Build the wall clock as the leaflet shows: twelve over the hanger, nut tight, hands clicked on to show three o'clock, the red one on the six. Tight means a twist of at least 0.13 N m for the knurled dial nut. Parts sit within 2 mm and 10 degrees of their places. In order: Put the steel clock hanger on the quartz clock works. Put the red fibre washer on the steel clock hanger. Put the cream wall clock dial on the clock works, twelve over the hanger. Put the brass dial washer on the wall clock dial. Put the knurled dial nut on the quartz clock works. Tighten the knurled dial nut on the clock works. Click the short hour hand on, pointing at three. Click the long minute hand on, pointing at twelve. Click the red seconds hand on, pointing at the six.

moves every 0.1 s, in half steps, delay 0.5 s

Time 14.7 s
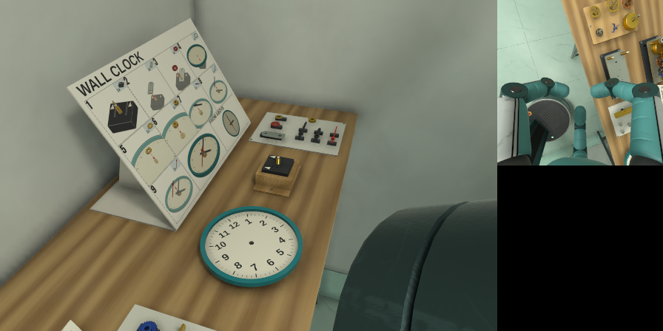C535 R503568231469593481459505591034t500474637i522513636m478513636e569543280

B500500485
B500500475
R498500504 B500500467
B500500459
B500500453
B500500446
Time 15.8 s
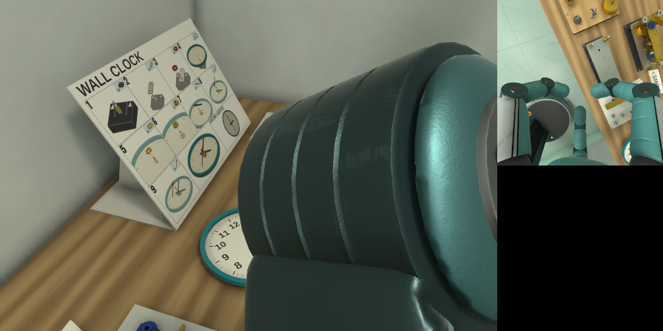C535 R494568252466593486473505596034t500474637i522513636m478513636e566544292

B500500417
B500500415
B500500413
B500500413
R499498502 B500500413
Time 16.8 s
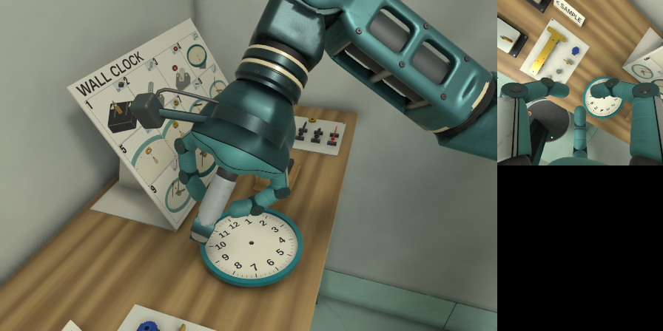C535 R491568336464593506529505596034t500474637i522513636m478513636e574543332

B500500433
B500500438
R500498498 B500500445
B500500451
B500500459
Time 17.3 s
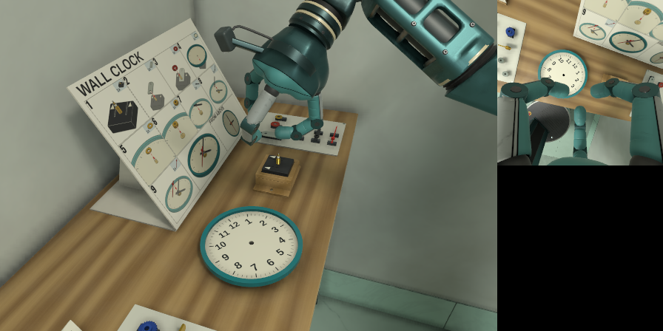C535 R508568377467593516555505583034t500474637i522513636m478513636e586543348

B500500467
R497500499 B500500475
B500500482
R497500497 B500500491
R499500498 B505500498
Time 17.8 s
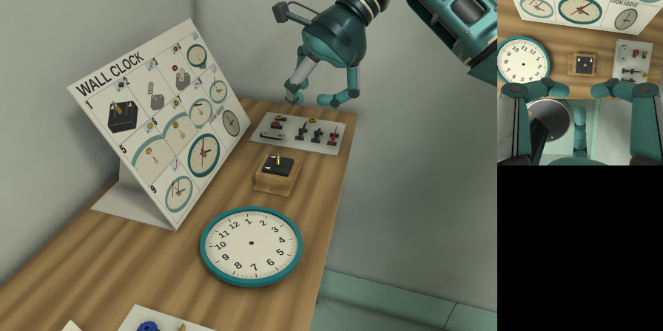C535 R527568402471593523571505570034t500474637i522513636m478513636e597543357

B516500501
B532500500
B546500500
B556500500
B559500500
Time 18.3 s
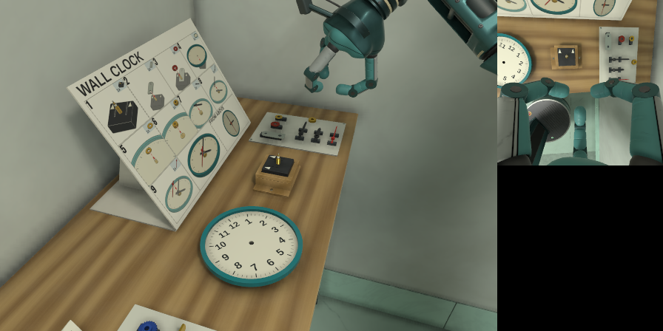C535 R534568409473593524576505565034t500474637i522513636m478513636e600543359

B556500500
B548500500
B536500500
B520500500
hold
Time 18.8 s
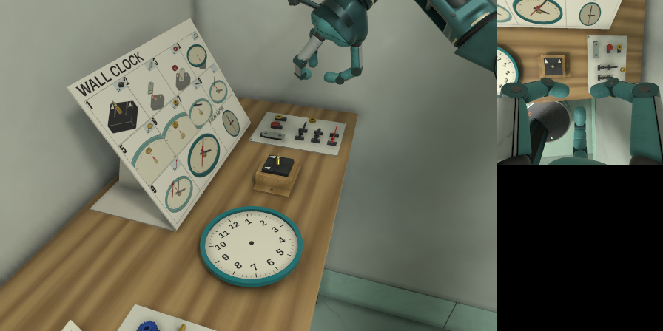C535 R529568429473593525576505565034t500474637i522513636m478513636e594544382

hold
hold
hold
hold
hold
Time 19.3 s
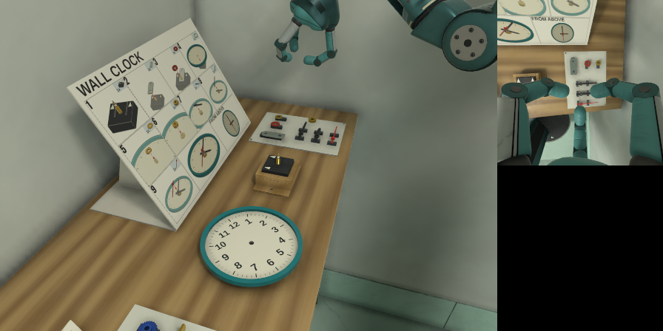C535 R524569448473593524576505565034t500474637i522513636m478513636e590543398

R499504503
R501514497e500514500
R500528496e500530500
R501544497e500542500
R499552503e501546497
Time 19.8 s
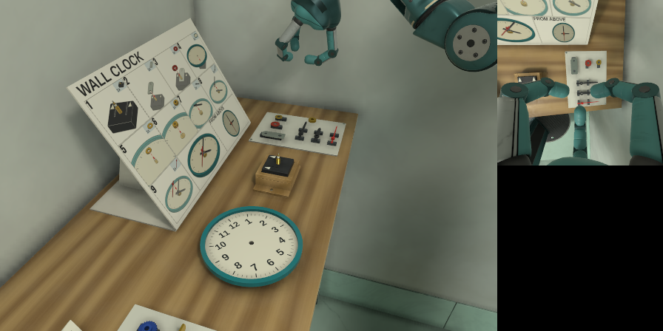C535 R524568447473593525576505565034t500474637i522513636m478513636e590544398

R499554503e502546499
R501546502e500544500
R502542499e500544500
R501542497e500544500
R501542497e500544500
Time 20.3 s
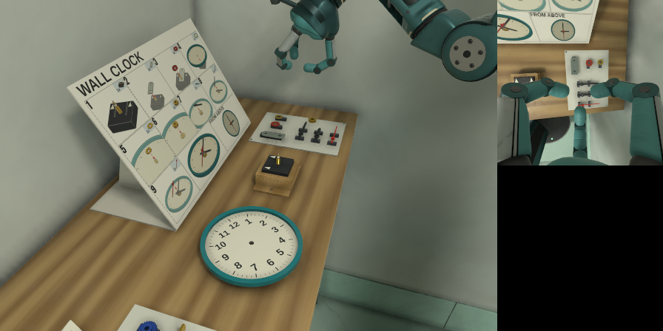C535 R524574447473593525576505565034t500474637i522513636m478513636e590549397

R500540500e500542500
R501540502e500542500
R501534502e497540503
R500520500e497530503
hold
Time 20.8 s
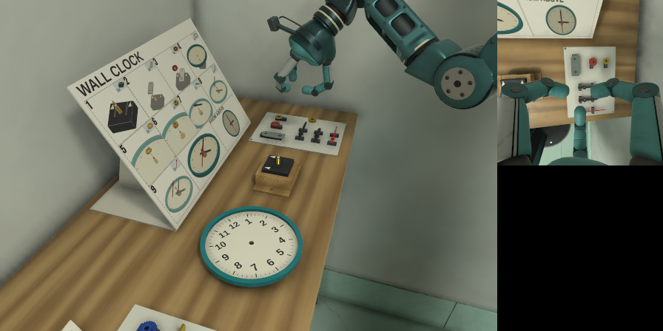C535 R524588447473593525576505565034t500474637i522513636m478513636e591563397

hold
hold
hold
R500502500
E506500
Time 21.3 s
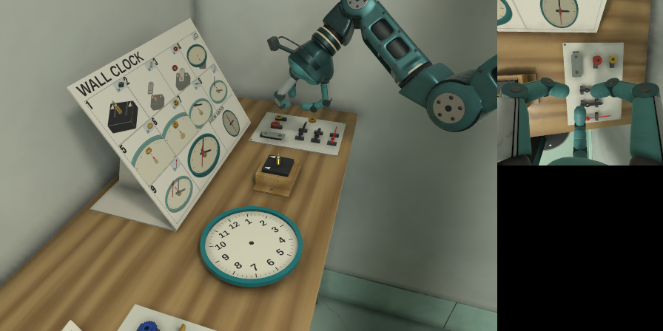C535 R524596447473593525576505565034t500474637i522513636m478513636e590571398

E526499
E555498
E588496
E618495
E642494
E656494
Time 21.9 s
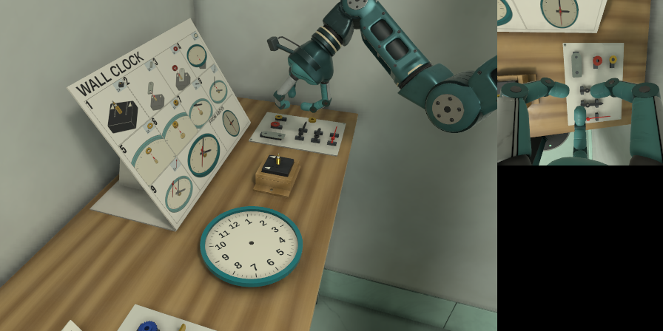C535 R524596447473593525576505565034t500474637i522513636m478513636e590571398

E661494
E655494
E639494
E613495
E581496
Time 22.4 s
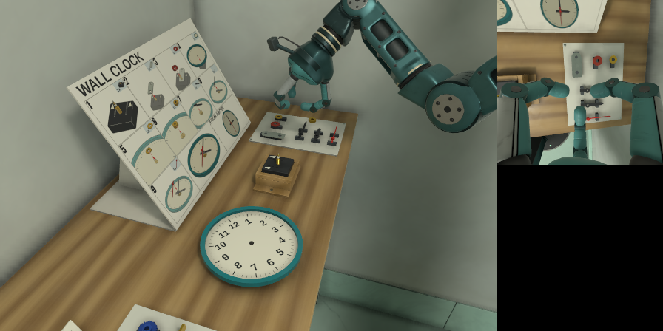C535 R524596447473593525576505565034t500474637i522513636m478513636e590571398

hold
hold
hold
hold
hold
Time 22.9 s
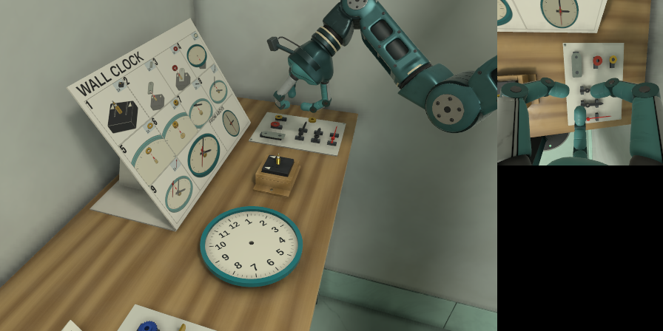C535 R524596447473593525576505565034t500474637i522513636m478513636e590571398

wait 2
R497504502498500497500
R492506505492500491500
R487510509485500484500
R486512511479500478500
R483518514477498475500
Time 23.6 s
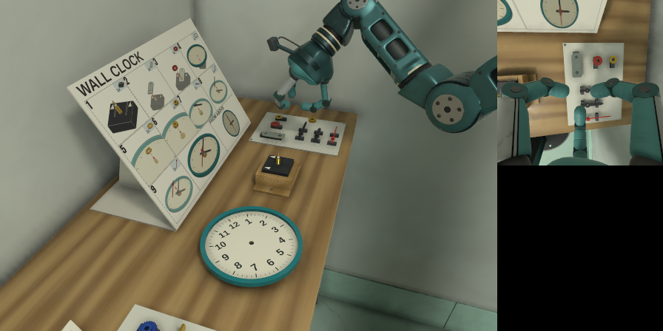C535 R524596447473593525576505565034t500474637i522513636m478513636e590571398

R478524514475498473500
R480532513479498478500
R480546513487500487500
R485552510494500494500
R492542505498498497500
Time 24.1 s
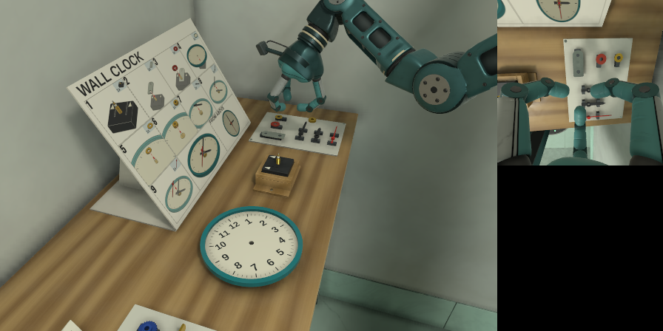C535 R521599449488599511576502565034t500474637i522513636m478513636e582561405

R497526502
R500512500
hold
hold
hold
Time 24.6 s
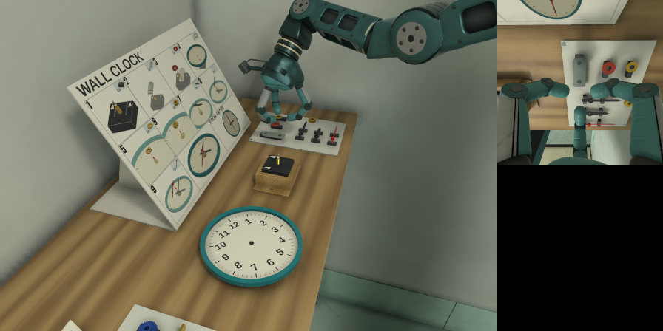C535 R517609452500600500576500565034t500474637i522513636m478513636e574544414

hold
R500508500e498506501
R500518500e498516501
R500522500e500522500
R500514500e500518500
R500506500e500508500
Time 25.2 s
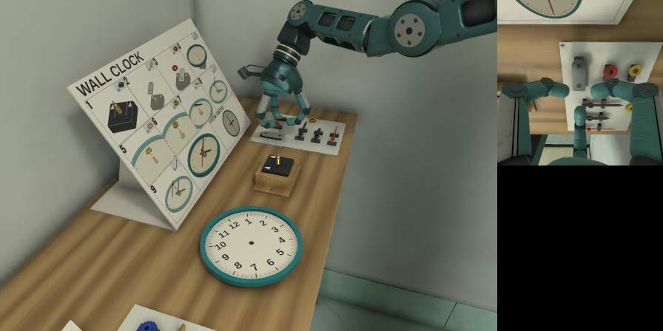C535 R517611452500600500575500566034t500474637i522513636m478513636e573543414

hold
hold
hold
hold
hold
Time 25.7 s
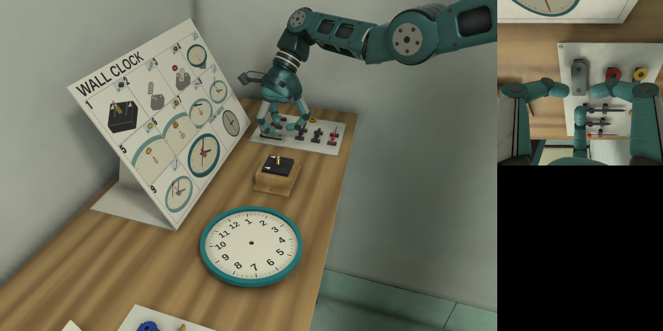C535 R517615452500600500575500566034t500474637i522513636m478513636e573547414

hold
R501508497
R500516496
R501522497499502498500
R502520499
R502514499
R500510500
hold
R500502500
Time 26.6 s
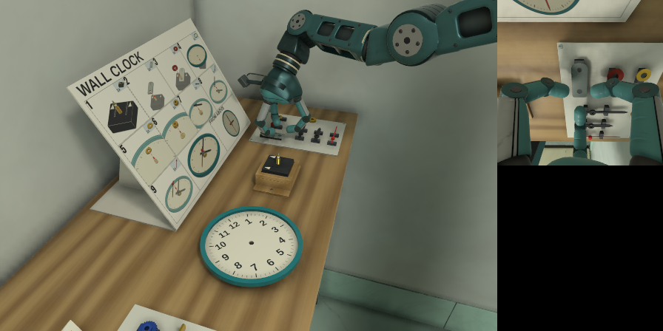C535 R517616451500600500575500566034t500474637i522513636m478513636e573547414

hold
R500500500
hold
hold
Rt500503500i498499500m502499500
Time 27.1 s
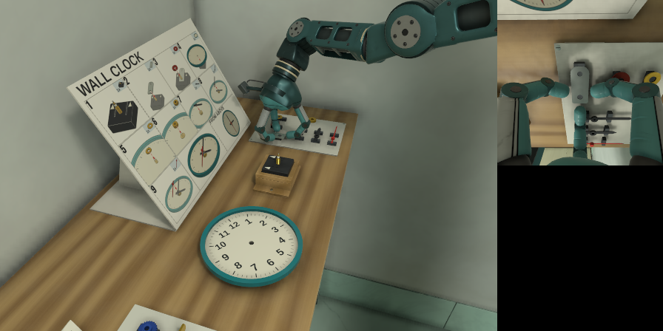C535 R517620451500600499576500565034t500474637i522513636m478513636e572544415

Rt500505500i496498500m504498500
Rt500505500
Rt500504500i496498500m504497500
Rt500499500i499500500m501500500
Rt500501498i497498498m503498498
Rt500501500i498499500m502499500
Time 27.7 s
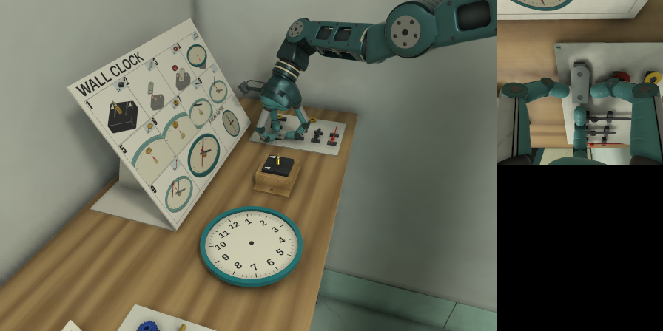C535 R517620451500600499576500565032t500476637i521512636m479512636e572544415

Rt500501499i498499499m502499499
Rt500503499i496498498m504498498
hold
Ri496497498m504498498
hold
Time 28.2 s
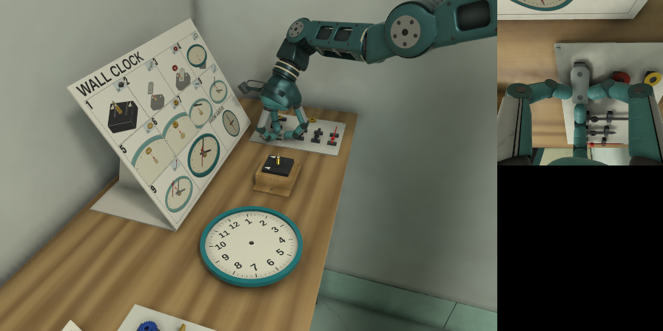C535 R517620451500600499576500565023t500479636i517510636m483510636e572544415

hold
R500492500
R500482500501500502500
R499474498506500506500
R500468493509500511500
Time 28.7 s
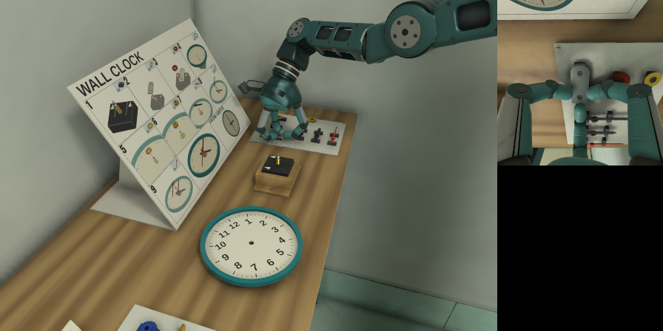C535 R517620451500600499576500565021t500480636i516509636m485509636e572544415

R500462486514500515500
R502460477519500521500
R501458468521500525500
R498456449520500527500
R494454428518500529500
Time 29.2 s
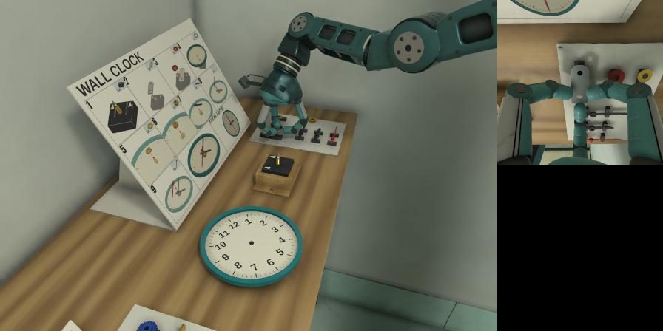C535 R517615451496600503576501565021t500480636i516509636m485509636e576554411

R493460412506500517500
R490468404494498502500
R486482409481498481500
R486494416474500467500
R487502428473500462500
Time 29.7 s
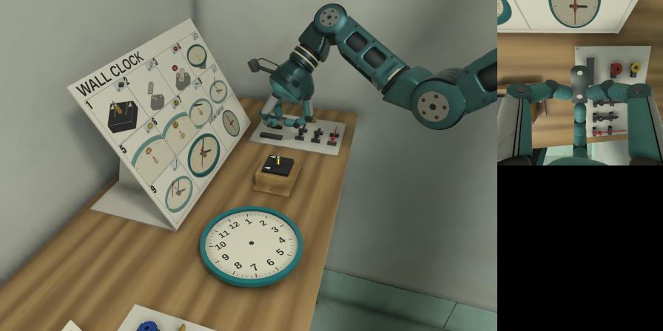C535 R516604440475595520575506565021t500480636i516509636m485509636e586574395

R490512437479500468500
R495518458487500480500
R500522481495500492500
R501516497
R500506500500500500500
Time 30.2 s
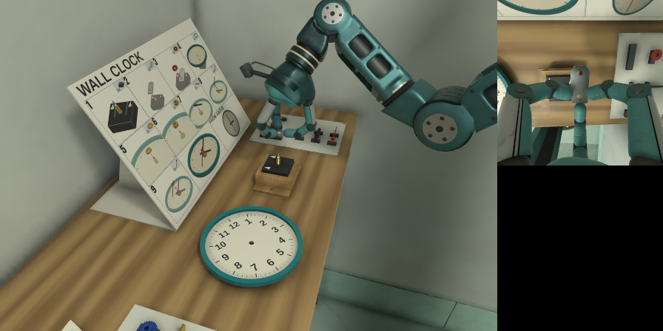C535 R514600417491599505576504565021t500480636i516509636m485509636e579573390

hold
R500500500i496497497
hold
hold
hold
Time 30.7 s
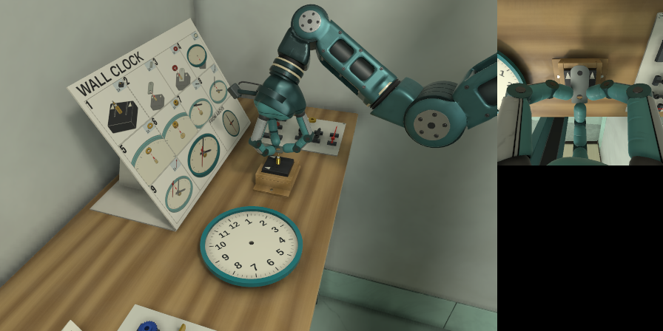C535 R513604411500600500576500565021t500480636i516509636m485509636e577572388

R501504502500498500500
R503510501
R502516499500498500500
R502518499500498500500
R502520499
R500518500
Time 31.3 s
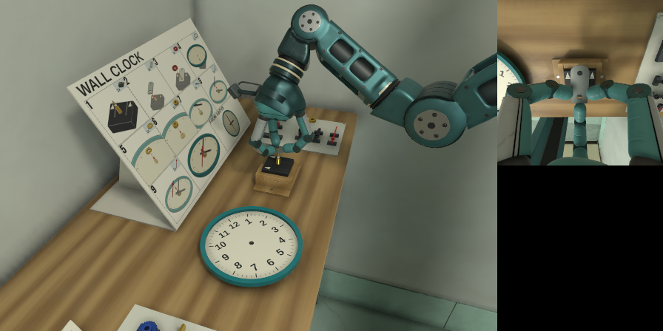C535 R514604411500600500576500565021t500480636i516509636m485509636e577572388

R500514500
R500508500i496496497
Ri496496497
Ri496496497
Ri496496497
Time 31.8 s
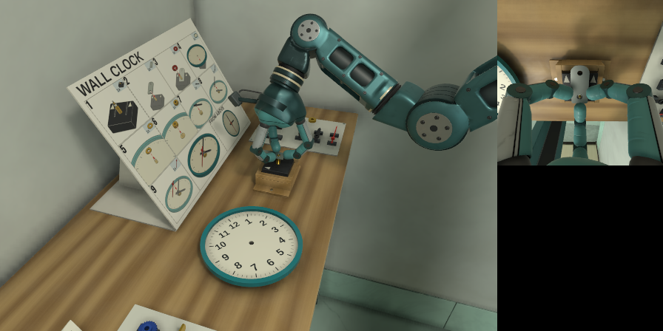C535 R514608411500600500575500566021t500480636i516509636m485509636e578573388

Ri496496497
R500500500i496496497
R500504500i496496497
R500510500i496496497
R500512500i496496497m502499499
R500510500i496496497
Ri496496497
Ri496496497
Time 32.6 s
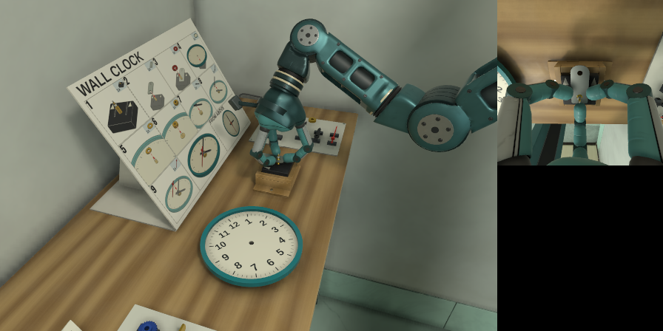C535 R514610411500600500575500566021t500480636i516509636m485509636e578573387

Ri496496497
Ri496496497
Ri497497498
Rt500501500i499499500m501500500
Rt500499500i501500500m499500500
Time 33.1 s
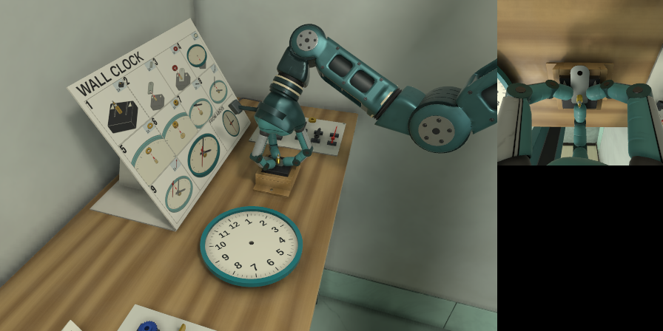C535 R514612411500600500575500566021t500480636i516509636m485509636e579574387

Rt500498500i501501500m499501500
Rt500497500i502501500m498501500
Rt500497500i503502500m497502500
Rt500497500
Rt500499500m497502500
hold
Rm498501500
hold
Ri501500500
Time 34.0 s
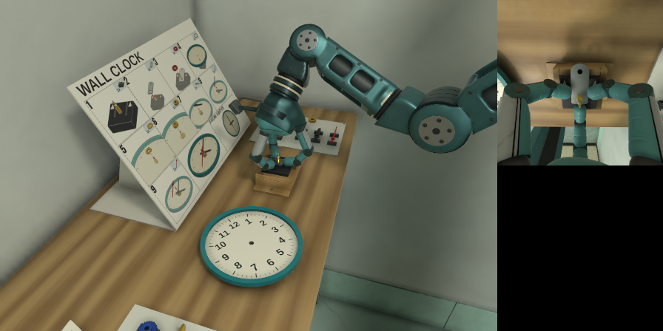C535 R514612411500600500575500566025t500477636i518510636m483510636e579574387

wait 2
R500488500t500501500i499500500m501500500
R501476502501500502500
R500460512503504505500
R502452525504510509500
R504462547509520521500
R506478565515530531500
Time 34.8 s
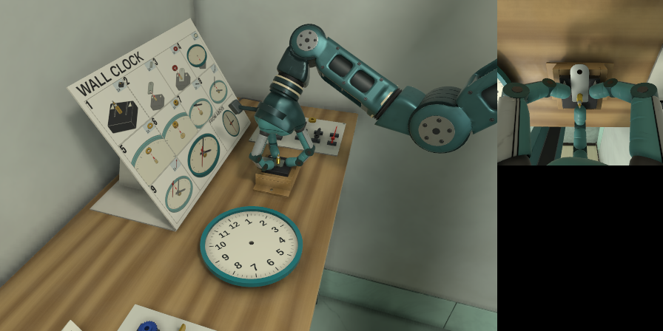C535 R514612411500600500575500566031t500476636i520512636m480512636e579574387

R508492571517536534500
R506494572514538534500
R504500576508544528500
R503502579502548522500
R503506582497550514500
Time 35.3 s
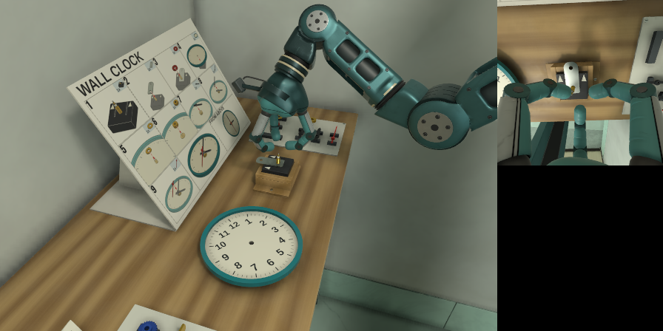C535 R514603417492600504579504561029t500477636i520511636m480511636e580574389

R502508584490550507500
R501510583483548496500
R499514577478544488500
R497518573473540480500
R498524568470534476500
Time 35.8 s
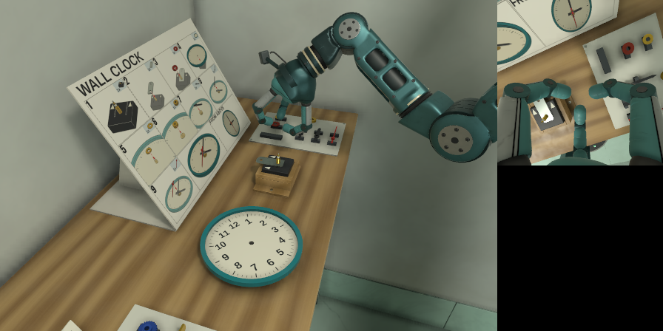C535 R515602439471593521594524525029t500477636i520511636m480511636e591579389

R498530556473528477500
R501538542480522480500
R501536521490514488500
R503528505
R501518497
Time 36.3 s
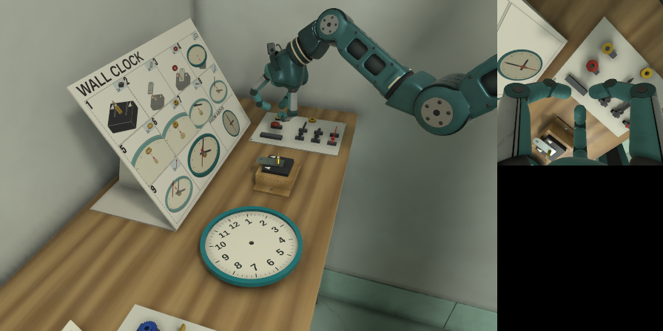C535 R515605457485598514597517485029t500477636i520511636m480511636e584570400

hold
R500502500500500500500
R500500500
hold
hold
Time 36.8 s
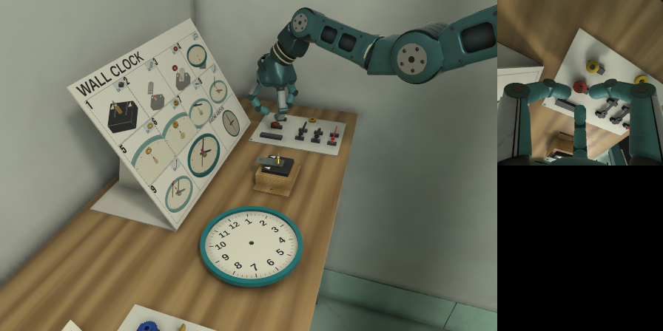C535 R516614466500600500594500467029t500477636i520511636m480511636e576554411

hold
R502508499
R501518497
R499522498
R499520498
R500514500
R500512500
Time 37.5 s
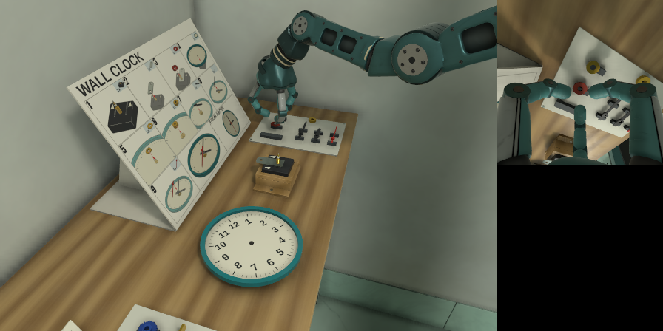C535 R516614466500600500594500467029t500477636i520511636m480511636e576554410

hold
hold
hold
Rt500505500i496498500m504498500
hold
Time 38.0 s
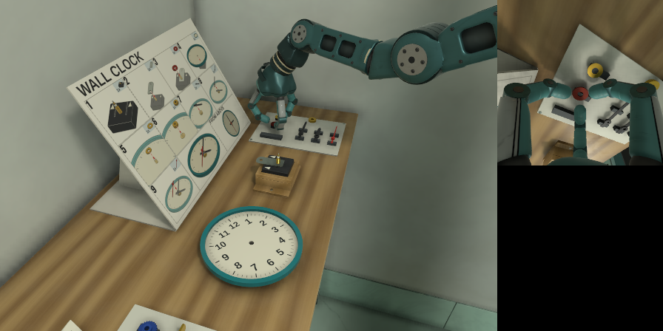C535 R515619465500600500595500467029t500477636i520511636m480511636e575554410

Ri496498500m504498500
Rt500504500i496498500m504498500
Ri496498500m504498500
Rt500504500i496498500m504498500
Rt500500499i498499498m502499498
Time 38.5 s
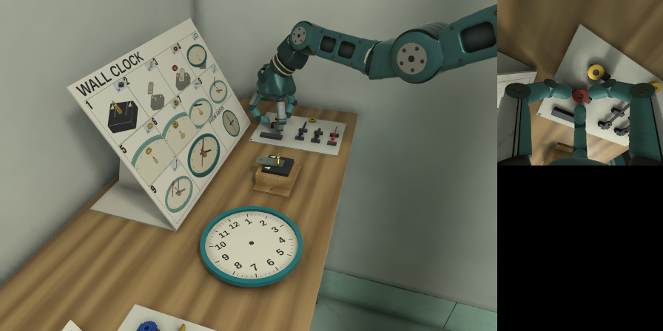C535 R515620466500600500595500467025t500479636i518511636m482511636e575554411

Rt500502497i495497496m504497496
Rm505497496
hold
Ri496498497
hold
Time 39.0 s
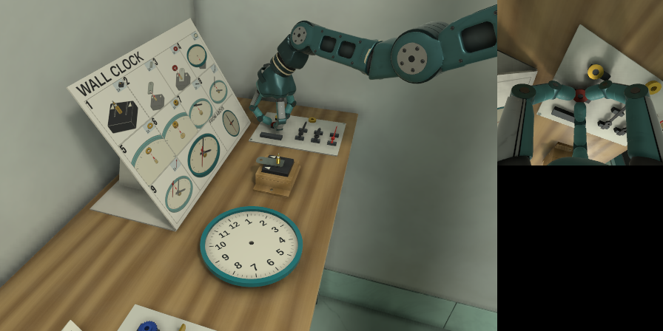C535 R515619466500600500595500467017t500483637i515509638m485509637e575554411

hold
R501492502
R500482500501500502500
R501466494506498506500
R501456487512494511500
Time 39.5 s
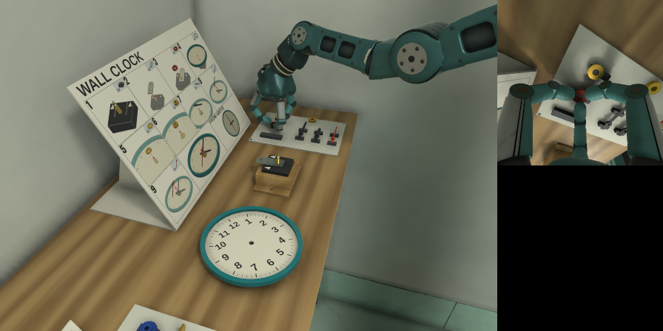C535 R515620466500600500595500467018t500483636i515508636m485509637e575554411

R502450473518492517500
R502452458521490522500
R503454441526488526500
R501456423527482528500
R500462407520478520500
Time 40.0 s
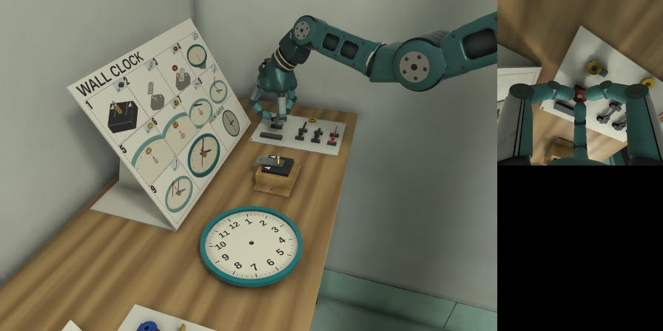C535 R515615465497600503595503468018t500483636i515508636m485509636e577557409

R498468401511478510500
R494478399501478497500
R493486400490476485500
R492494403481478474500
R490500404474480464500
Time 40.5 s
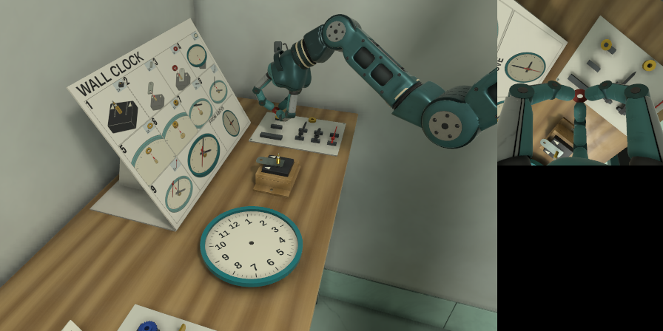C535 R515602451475594522594529483018t500483636i515508636m485509636e588576393

R491508413476484463500
R494514425482488469500
R496522450490492480500
R499524477495496492500
R501518494
